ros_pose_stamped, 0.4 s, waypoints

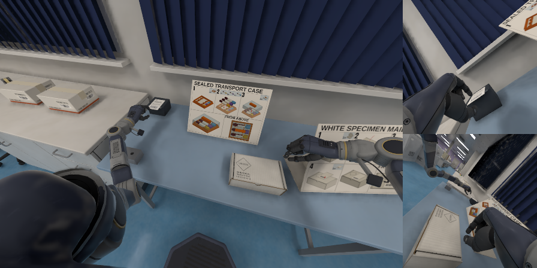R 494 -197 161, 7 42 -90, 14 89 43, 0, tips 15 37 124, 16 56 125, 6 43 74, -10 40 66, -21 39 59. L 625 549 94, 80 4 -61, -60 -2 -80, 14, tips 15 -26 124, 15 -67 125, 6 -43 75, -10 -41 66, -21 -39 60. Base. Head 19 46. Camera 109 26 598, 65 23 -73, 33 -94 0
right_pose: {position: {x: 0.4945, y: -0.1969, z: 0.1610}, orientation: {x: 0.077, y: 0.973, z: 0.218, w: 0.017}}
right_gripper: {position: 0.0000}
right_thumb: {thumb_x: 0.0145, thumb_y: 0.0370, thumb_z: 0.1242}
right_index: {index_x: 0.0161, index_y: 0.0560, index_z: 0.1252}
right_middle: {middle_x: 0.0060, middle_y: 0.0433, middle_z: 0.0744}
right_ring: {ring_x: -0.0096, ring_y: 0.0401, ring_z: 0.0661}
right_little: {little_x: -0.0214, little_y: 0.0391, little_z: 0.0594}
left_pose: {position: {x: 0.6249, y: 0.5494, z: 0.0942}, orientation: {x: -0.647, y: 0.620, z: -0.306, w: 0.322}}
left_gripper: {position: 0.0141}
left_thumb: {thumb_x: 0.0148, thumb_y: -0.0261, thumb_z: 0.1245}
left_index: {index_x: 0.0151, index_y: -0.0670, index_z: 0.1251}
left_middle: {middle_x: 0.0063, middle_y: -0.0433, middle_z: 0.0747}
left_ring: {ring_x: -0.0097, ring_y: -0.0405, ring_z: 0.0662}
left_little: {little_x: -0.0213, little_y: -0.0393, little_z: 0.0598}
base: {forward: 0.0000, left: 0.0000, turn_left: 0.000}
head: {pan: 0.334, tilt: 0.809}

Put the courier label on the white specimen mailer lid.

right_pose: {position: {x: 0.5208, y: -0.2033, z: 0.1390}, orientation: {x: 0.072, y: 0.974, z: 0.214, w: 0.018}}
right_thumb: {thumb_x: 0.0144, thumb_y: 0.0370, thumb_z: 0.1243}
right_index: {index_x: 0.0157, index_y: 0.0561, index_z: 0.1253}
right_middle: {middle_x: 0.0060, middle_y: 0.0432, middle_z: 0.0744}
right_ring: {ring_x: -0.0096, ring_y: 0.0401, ring_z: 0.0662}
right_little: {little_x: -0.0212, little_y: 0.0392, little_z: 0.0599}
left_pose: {position: {x: 0.6404, y: 0.5617, z: 0.0890}, orientation: {x: -0.647, y: 0.620, z: -0.305, w: 0.323}}
left_gripper: {position: 0.0142}
left_thumb: {thumb_x: 0.0148, thumb_y: -0.0265, thumb_z: 0.1241}
left_index: {index_x: 0.0149, index_y: -0.0673, index_z: 0.1251}
left_middle: {middle_x: 0.0062, middle_y: -0.0441, middle_z: 0.0738}
left_ring: {ring_x: -0.0097, ring_y: -0.0406, ring_z: 0.0655}
left_little: {little_x: -0.0210, little_y: -0.0393, little_z: 0.0594}
